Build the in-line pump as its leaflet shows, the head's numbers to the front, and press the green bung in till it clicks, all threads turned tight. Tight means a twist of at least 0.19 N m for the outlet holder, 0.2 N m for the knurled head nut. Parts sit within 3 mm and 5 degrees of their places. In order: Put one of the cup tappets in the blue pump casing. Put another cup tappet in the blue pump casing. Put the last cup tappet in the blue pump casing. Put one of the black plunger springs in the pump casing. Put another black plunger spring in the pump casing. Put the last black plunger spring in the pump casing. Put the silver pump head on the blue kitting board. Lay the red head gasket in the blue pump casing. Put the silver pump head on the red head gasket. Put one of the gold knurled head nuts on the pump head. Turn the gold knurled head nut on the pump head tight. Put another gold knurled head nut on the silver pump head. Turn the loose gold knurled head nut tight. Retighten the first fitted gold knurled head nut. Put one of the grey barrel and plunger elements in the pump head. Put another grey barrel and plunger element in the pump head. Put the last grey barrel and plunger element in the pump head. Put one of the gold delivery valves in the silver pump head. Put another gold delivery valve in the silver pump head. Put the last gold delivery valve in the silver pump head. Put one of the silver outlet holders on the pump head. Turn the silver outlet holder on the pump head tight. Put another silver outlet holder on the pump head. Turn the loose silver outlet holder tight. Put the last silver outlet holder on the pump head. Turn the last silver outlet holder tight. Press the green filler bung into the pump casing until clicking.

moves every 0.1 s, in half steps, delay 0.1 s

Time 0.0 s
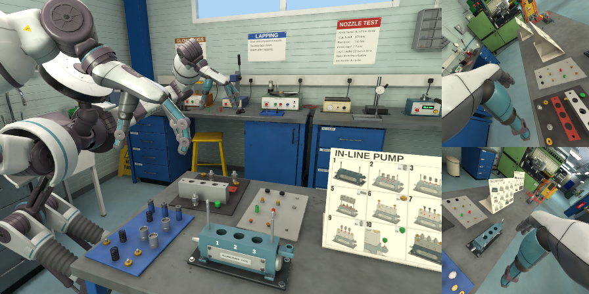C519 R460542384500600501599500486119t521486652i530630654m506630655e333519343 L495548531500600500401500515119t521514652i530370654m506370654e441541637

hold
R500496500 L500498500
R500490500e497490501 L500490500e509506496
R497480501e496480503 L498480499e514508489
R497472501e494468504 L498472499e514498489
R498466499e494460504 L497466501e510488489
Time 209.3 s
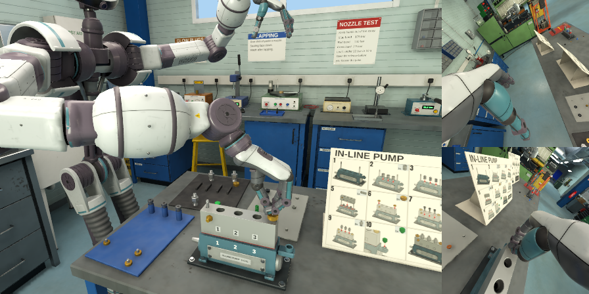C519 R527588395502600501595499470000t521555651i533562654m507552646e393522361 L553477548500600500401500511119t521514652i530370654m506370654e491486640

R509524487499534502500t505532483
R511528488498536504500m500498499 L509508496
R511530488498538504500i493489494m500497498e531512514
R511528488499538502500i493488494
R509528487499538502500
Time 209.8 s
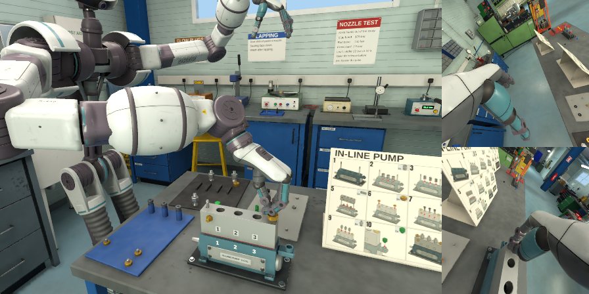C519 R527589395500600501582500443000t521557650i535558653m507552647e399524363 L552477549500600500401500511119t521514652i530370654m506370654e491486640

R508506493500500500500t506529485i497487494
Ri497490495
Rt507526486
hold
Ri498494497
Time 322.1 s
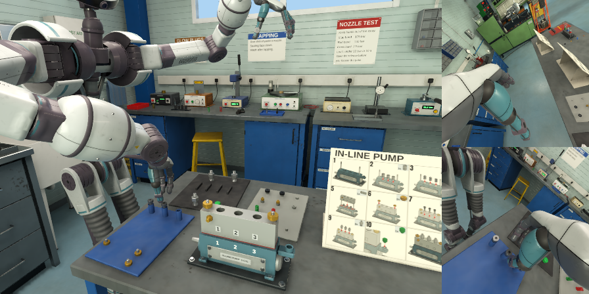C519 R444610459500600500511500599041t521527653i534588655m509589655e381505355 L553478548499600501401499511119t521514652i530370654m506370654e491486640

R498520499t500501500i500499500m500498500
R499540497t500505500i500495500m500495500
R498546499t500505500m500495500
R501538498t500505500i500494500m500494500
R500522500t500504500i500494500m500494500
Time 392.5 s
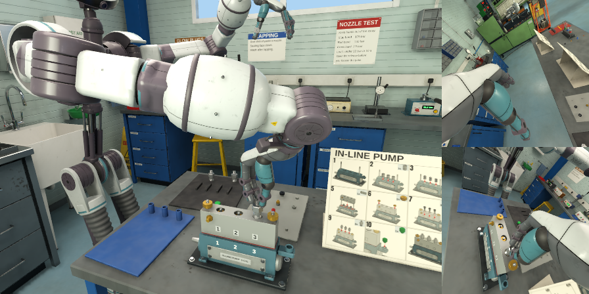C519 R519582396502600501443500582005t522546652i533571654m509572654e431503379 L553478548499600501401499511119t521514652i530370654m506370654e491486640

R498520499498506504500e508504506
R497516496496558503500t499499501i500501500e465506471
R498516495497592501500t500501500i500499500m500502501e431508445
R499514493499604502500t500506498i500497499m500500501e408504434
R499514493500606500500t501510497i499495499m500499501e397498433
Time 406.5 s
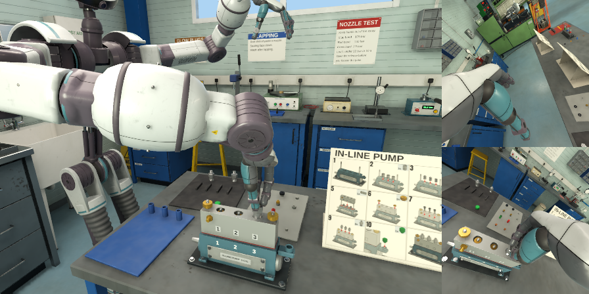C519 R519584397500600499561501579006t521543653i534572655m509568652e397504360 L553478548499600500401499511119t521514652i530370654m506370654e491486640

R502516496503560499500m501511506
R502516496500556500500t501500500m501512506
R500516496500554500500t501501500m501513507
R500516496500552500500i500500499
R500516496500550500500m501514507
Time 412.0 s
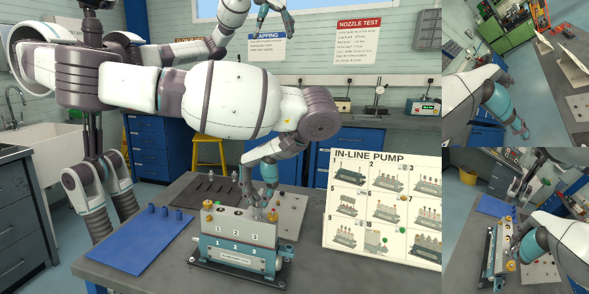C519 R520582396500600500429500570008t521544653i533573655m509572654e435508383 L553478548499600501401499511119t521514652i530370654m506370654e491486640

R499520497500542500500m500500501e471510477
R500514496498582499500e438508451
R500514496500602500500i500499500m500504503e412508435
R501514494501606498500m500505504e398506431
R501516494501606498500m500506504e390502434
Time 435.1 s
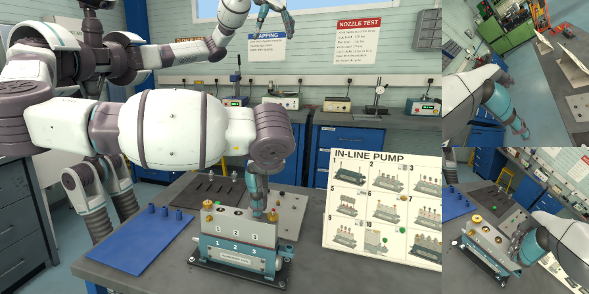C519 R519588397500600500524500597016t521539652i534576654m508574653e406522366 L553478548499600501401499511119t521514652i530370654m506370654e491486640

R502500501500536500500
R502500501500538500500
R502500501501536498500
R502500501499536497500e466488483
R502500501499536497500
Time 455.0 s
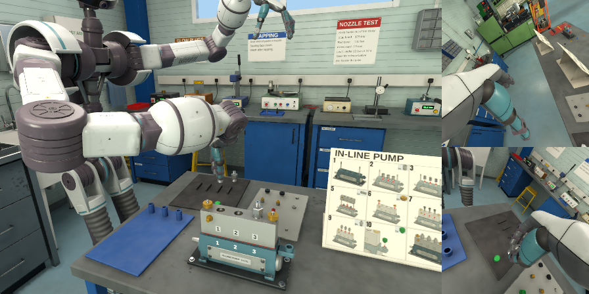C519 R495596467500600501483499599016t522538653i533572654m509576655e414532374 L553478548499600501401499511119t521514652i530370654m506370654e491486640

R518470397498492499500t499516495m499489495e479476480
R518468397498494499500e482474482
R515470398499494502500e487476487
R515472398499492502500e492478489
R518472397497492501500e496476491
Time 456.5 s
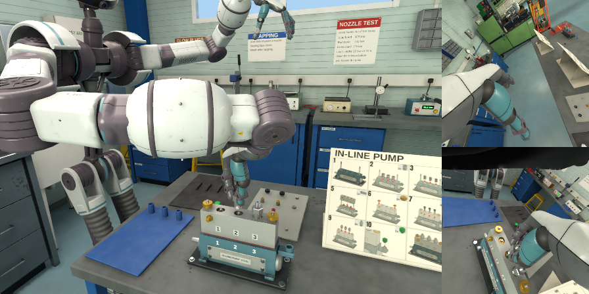C519 R507583402499600501469499595016t521538653i533572654m509576655e410521368 L553479548499600501401499511119t521514652i530370654m506370654e491486640

R500500500
R500500500498500499500
hold
hold
hold
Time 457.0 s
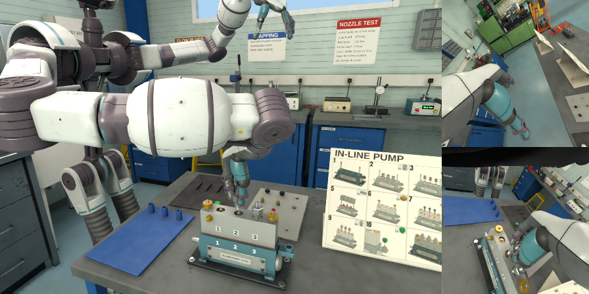C519 R507583402500600500468500595016t521538653i533572654m509576655e410521368 L553479548499600501401499511119t521514652i530370654m506370654e491486640

Re504480497
R502500501e505462494
Re507454495
Re506456496
Re505452498
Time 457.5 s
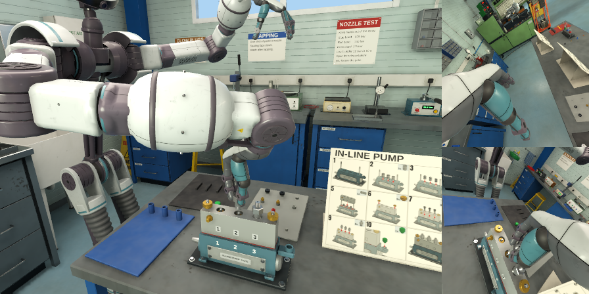C519 R507583402500600499468501595016t521538653i533572654m509576655e411515368 L554479548499600501401499511119t521514652i530370654m506370654e491486640

Re507454499
R500498500e509454500
Re510456503
Re507468504
hold
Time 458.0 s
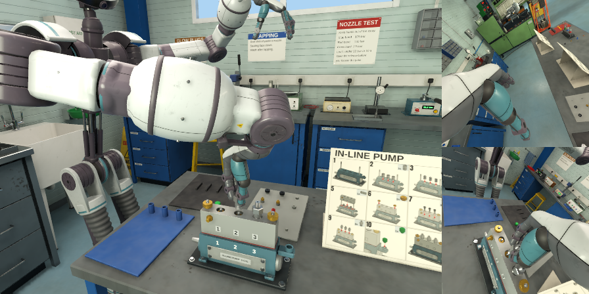C519 R507583402500600499468501595016t521538653i533572654m509576655e414501368 L554478548499600501401499511119t521514652i530370654m506370654e491486640

hold
Rt499515496i499496499m500488495
hold
hold
R498506499
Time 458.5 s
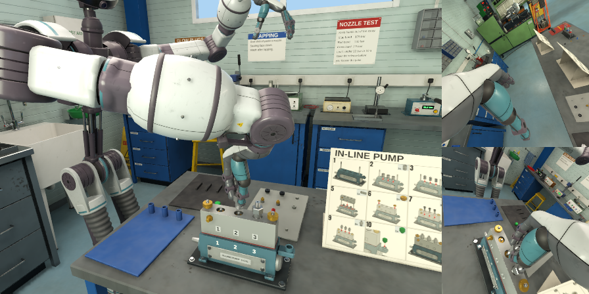C519 R507583402500600500468500595016t521537653i533572654m510576655e414501368 L553478548499600501401499511119t521514652i530370654m506370654e491486640

R496512498
R496516498
R499514497
R501512498
R500510500
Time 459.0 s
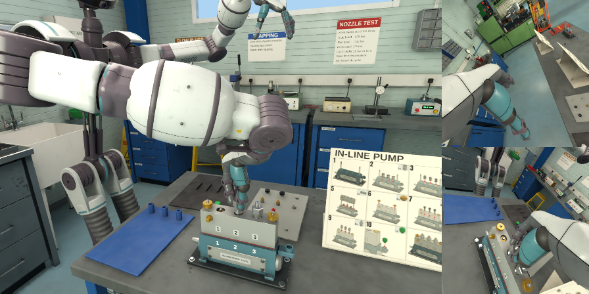C519 R507586401500600500468500595016t521537653i533572654m510576655e414503368 L553479548499600501401499511119t521514652i530370654m506370654e491486640

R500506500
hold
hold
hold
R500502500500538500500e467492481
R501502498500578500500
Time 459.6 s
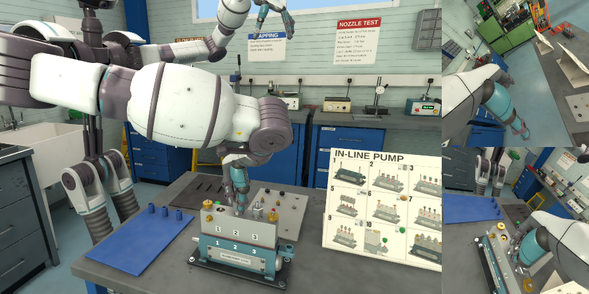C519 R507587402500600500468500595016t521537653i533572654m510576655e414503368 L553479548499600501401499511119t521514652i530370654m506370654e491486640

R501502498501594498500e413488459
R500502496502594496500
R502502496502590496500e417476469
R502502496501586498500
R502502496501576498500e447462485
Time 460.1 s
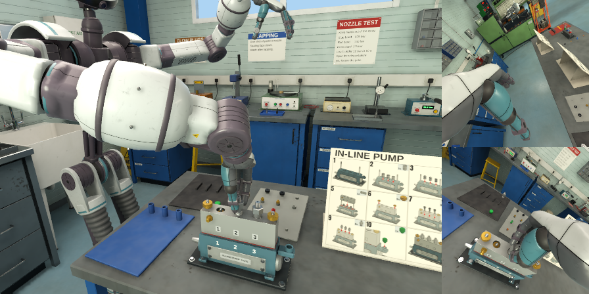C519 R507587402499600500551501586016t521538653i533572654m510576655e391497358 L553478548499600500401499511119t521514652i530370654m506370654e491486640

R502502496499564497500
R502502496499556497500
R502502496501546498500e488456501
R502500496501524498500m498487494
R502500496499508497500
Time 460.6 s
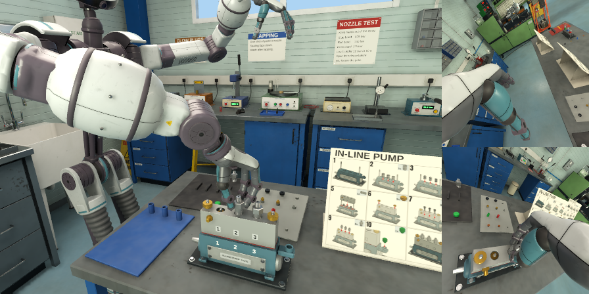C519 R507587402499600500586501551016t521538653i533572654m510576655e387488357 L553479548499600501401499511119t521514652i530370654m506370654e491486640

hold
hold
Rt499509498i500498499m500492497
Rt500502500i500499500m500499500
R500494496t500499500i500501500m500501500
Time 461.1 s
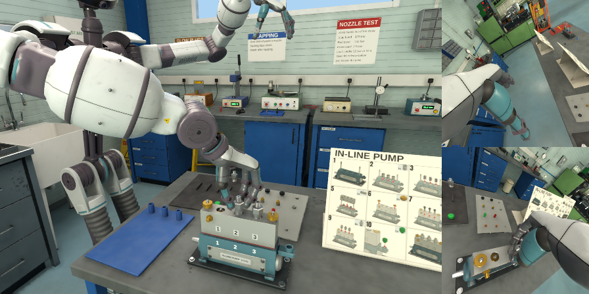C519 R507587402500600500588500548017t522537653i534573654m509576655e386486357 L553478548499600501401499511119t521514652i530370654m506370654e491486640

R500488496
R500476496t499499499i500501499m500500499
R499470497i499500500m500501500
R498478499t500496500i499503500m500504500
R499494502t500494500i500509500m500507499
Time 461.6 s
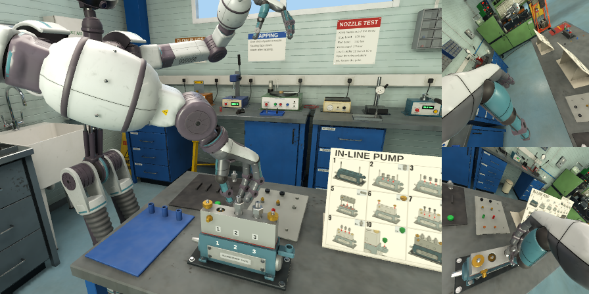C519 R507582401500600500588500548021t521535653i533575654m509578655e384485357 L553478548499600501401499511119t521514652i530370654m506370654e491486640

Rt500496501
Rt500499500m500503500
Ri500502500
Rt500501500
R500500500500486500500t500505500i500497500m500497500
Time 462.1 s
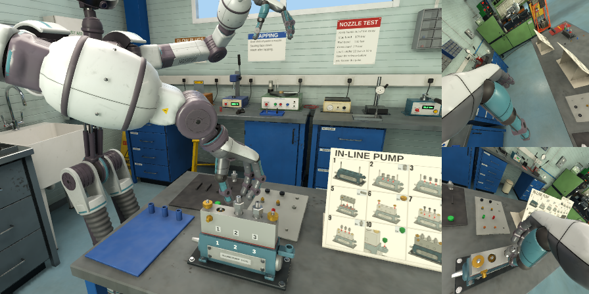C519 R507582401500600500588500548032t521531653i533584654m509584655e384485357 L554479548499600501401499511119t521514652i530370654m506370654e491486640

R498500499499464502500t500508500i500494500m500494500e504546496
R499502497501448503500t500510500i500491500m500491500
R501502498502442501500t500503500i500496500m500495500
R504496497501430498500t500503500i500496500m500495500
R501498498500420500500t500503500i500496500m500496500e562530520
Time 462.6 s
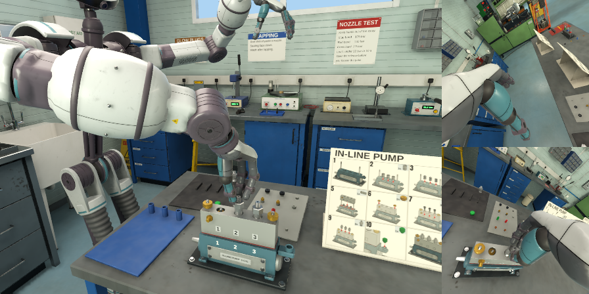C519 R507581401501600499556500583015t521540653i533576654m509576655e389497357 L554478548500600501401499511119t521514652i530370654m506370654e491486640

R501500503501410503500
R504498502501402503500t500504499i500498500m500498499e600516537
R504506502498398504500t500501500
R504502500498396504500t500502500i500499500m500498500e606506551
R504496502498394504500t501506498i500497499m500497499
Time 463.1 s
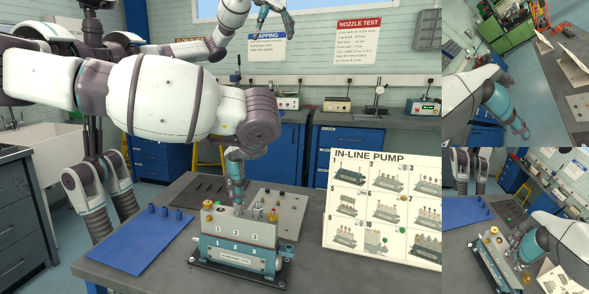C519 R507582401502600501479500598008t522544653i533572654m509572654e407501364 L554479548499600501401499511119t521514652i530370654m506370654e491487640

R501496503496394503500t500500501i500501500m500501500e595492557
R499508502496418503500t500498501
R501516503496460503500t499497501i500502501
R500520500496512503500
R499512497496564503500e465504476
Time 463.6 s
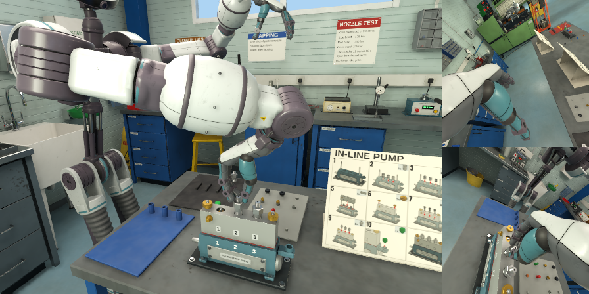C519 R508583402501600501424500565009t521542654i534573655m509571653e425502375 L554479548499600501401499511119t521514652i530370654m506370654e491486640

R498510495497594501500m501501502e434500458
R498510495500604500500t500502500e413500450
R498510495500606500500m501502503e401500448
R496512494500606500500t501503499m500502503e395494450
R496512494501602498500e399488456
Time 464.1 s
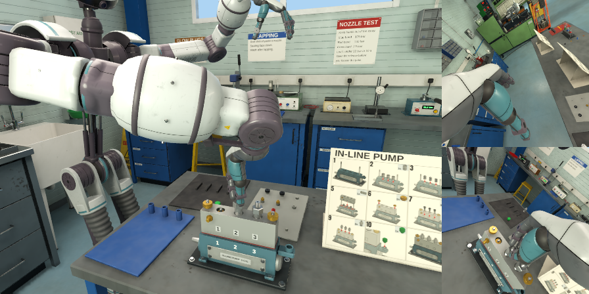C519 R508583402500600499500501600010t520542654i533573655m509571653e408501365 L553479548499600500401499511119t521514652i530370654m506370654e491486640

R496512494501596498500m500503503e408482465
R496512496501588498500t501503499e423476475
R495514497501574498500t501503499m500503503e443472485
R496514498501562498500t501503499m500503503e462468492
R496514500500556500500t501503499m500504503e473462495
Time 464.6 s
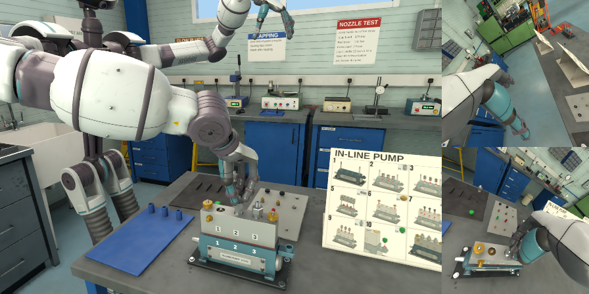C519 R508583401501600500575500566009t521543653i533573655m509571654e386493356 L553478548499600500401499511119t521514652i530370654m506370654e491486640

R496514500502554501500e487458498
R496514500502550501500m501504504e496458503
R496514500501546503500m501504504e497476501
R496514500499546502500t501504500m501505504e492506498
R496518500499546502500e487534494
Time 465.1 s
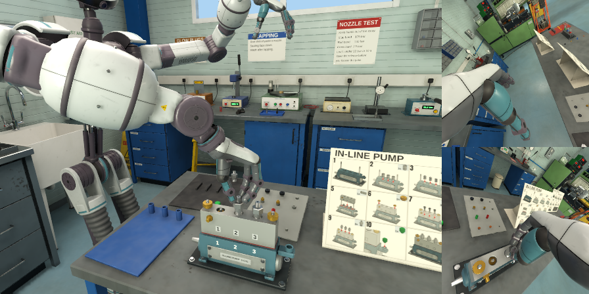C519 R507583401501600500595500531009t521543653i533573655m509571655e384485356 L553479548499600500401499511119t521514652i530370654m506370654e491486640

R495518502501552503500e487552494
R497518501501560503500e492568494
R497518501502566501500m500504502e503562499
R497518501500572500500e522540505
R499518502499582502500t500503499e548522511
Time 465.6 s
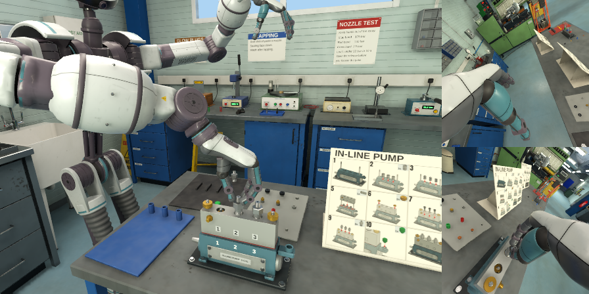C519 R507583402501600500597499478008t522544654i533573655m509573655e381497355 L553479548499600501401499511119t521514652i530370654m506370654e491487640

R502518501501590503500e572518518
R502516501501598503500e588518526
R502516501499604502500t500502499e599518534
R502516501499606502500e606512542
R500516500501604503500m500503503e605510546
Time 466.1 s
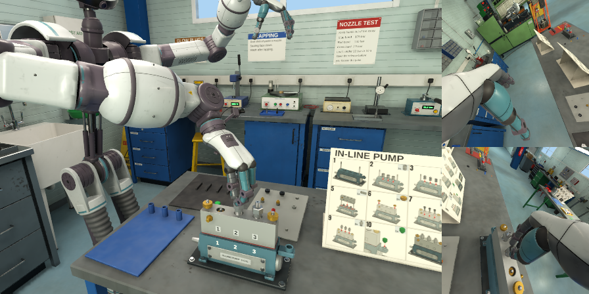C519 R507583402501600501545500411009t521544653i533573655m509573654e398501360 L553478548499600501401499511119t521514652i530370654m506370654e491486640

R500516500500604504500e596520549
R502512501500592504500e582512546
R502502501498554504500e548490529
R500494500499506502500t500503499m501504502e513476506
R498494499500452500500e471470481
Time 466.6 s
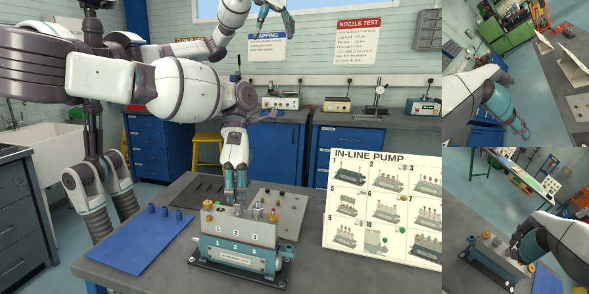C519 R507583402500600500476500403009t521544653i533573655m509573656e419502371 L554479548499600501401499511119t521514652i530370654m506370654e491486640

R498496499500414500500
R496498498500398500500m500498499
R496500498501394498500m499497498
R497502496501394498500t500501500
R499504497502398496500e395494463
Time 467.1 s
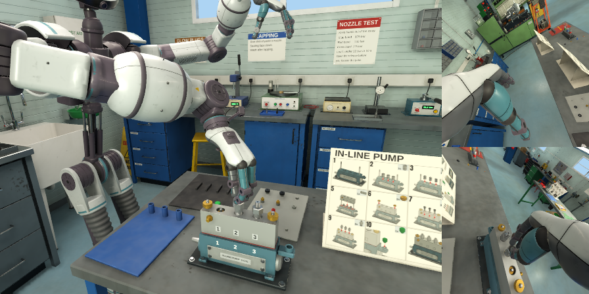C519 R507582402498600499563500422007t522545653i533573655m509573655e398497360 L553478548500600500401500511119t521514652i530370654m506370654e491486640

R499504497504402497500t499500500
R499502497504408497500m500499500
R499500497504420497500e444490487
R501500498504432497500
R501500498503436499500t500499501
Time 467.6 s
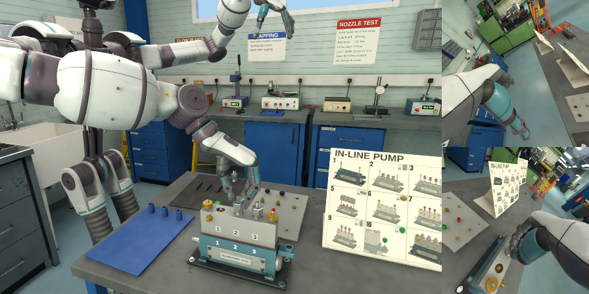C519 R507582402499600499599501484007t521545653i533573655m509572655e383495355 L553478548500600501401500511119t521514652i530370654m506370654e491486640

R501504498503440499500
R503500499503446499500e498488499
R501500498503448499500t501500500
R501500498503448499500
R501500498502446501500e514510503
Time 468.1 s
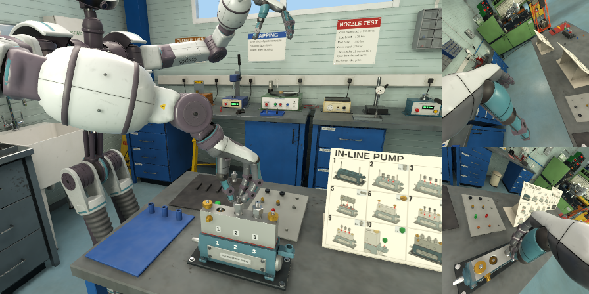C519 R507582401500600499593500536008t521544654i533573655m509572655e380492355 L553479548499600501401499511119t521514652i530370654m506370654e491487640

R503500499502444501500
R504500500502444501500
R500502500502442501500e532530507
R500500500502430501500
R503500499501420503500
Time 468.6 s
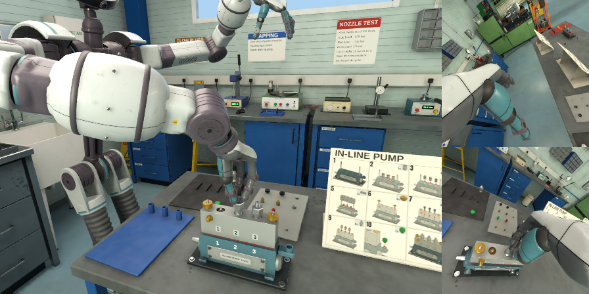C519 R507581401501600499555500583008t522544654i533573655m509572655e388499357 L553478548500600501401499511119t521514652i530370654m506370654e491486640

R503502499501412503500e584522529
R504502502501402503500
R504500502500396504500e607508545
R503504504498396504500
R504500502496396503500e601498553
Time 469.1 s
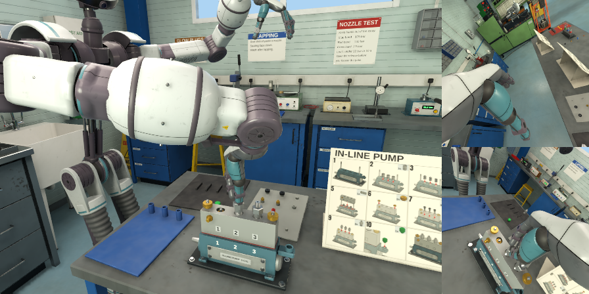C519 R507582401501600501478499598008t522544654i533573655m509572655e406504364 L553479548499600501401499511119t521514652i530370654m506370654e491486640

R504496502496396503500
R501496503497418505500e569488546
R499502502497460505500
hold
hold
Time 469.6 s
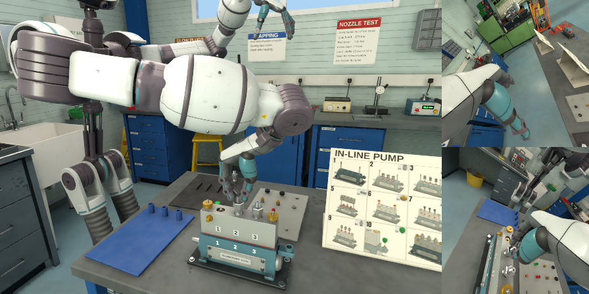C519 R508582401500600501423500564009t522543654i533573655m509572655e425503375 L554479548499600501401499511119t521514652i530370654m506370654e491486640

R498500499
R499506502
R501516503
R502520501500522500500
R501514498498564499500e456510471
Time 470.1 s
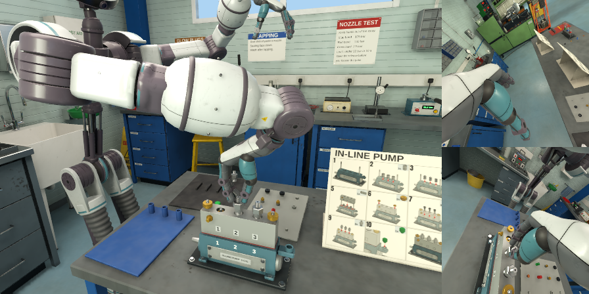C519 R508583401500600500424500565008t522543654i533573655m509571654e425504375 L553478548499600501401499511119t521514652i530370654m506370654e491486640

R497512496498594499500m500502501e429506455
R498510495500604500500t499501499e409504450
R498510495501606498500m501504503e398502449
R497512496501606498500t500502499m501504503e393496451
R497512496501602498500e396490457
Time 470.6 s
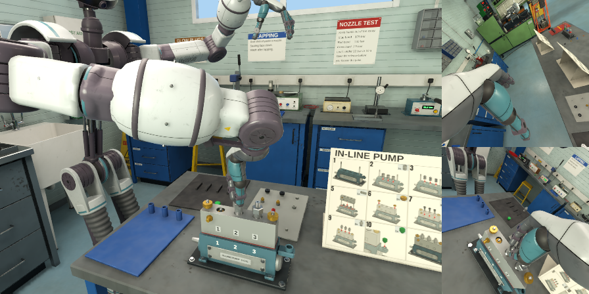C519 R508583402499600499511501599008t521543653i533573655m509570653e402503362 L553479548499600501401499511119t521514652i530370654m506370654e491486640

R496512496503594499500m500505504e408484465
R496512496504586497500e421478474
R496512498501574498500m500506504
R496512498501564498500t500503500
R496514498500558500500m501506504
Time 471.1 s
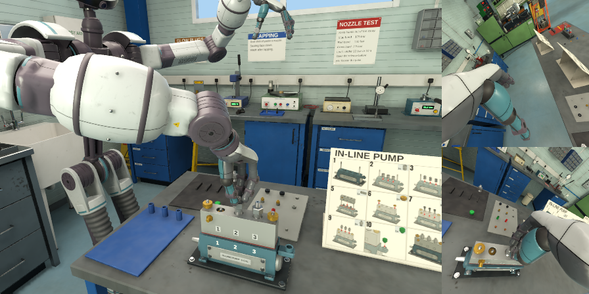C519 R507583402500600499572501570008t521543653i533573655m509571653e387498356 L553478548499600500401499511119t521514652i530370654m506370654e491486640

R498514499500554500500e481464497
R498514499500552500500m501507505
R496514498502550501500t501502499e487492498
R496516500502550501500e485524495
R496516500499552502500e485546495
